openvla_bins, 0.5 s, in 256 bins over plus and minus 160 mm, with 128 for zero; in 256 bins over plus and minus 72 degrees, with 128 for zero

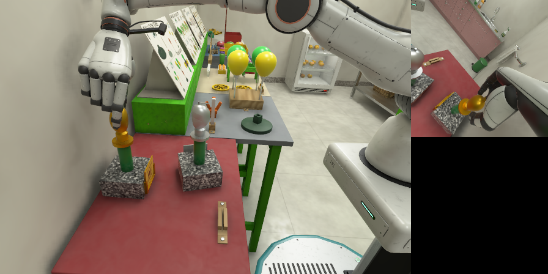R -221 -58 602, -18 85 49, 15 52 -84, 35, tips 21 28 177, 21 106 178, 9 62 105, -14 57 94, -30 55 84. Base. Camera 506, 4 -85 -52

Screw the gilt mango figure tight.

128 128 128 128 129 128 42 128 135 128 128 121 128 128 128 128 128 128 128 128 128 128 128 128 128
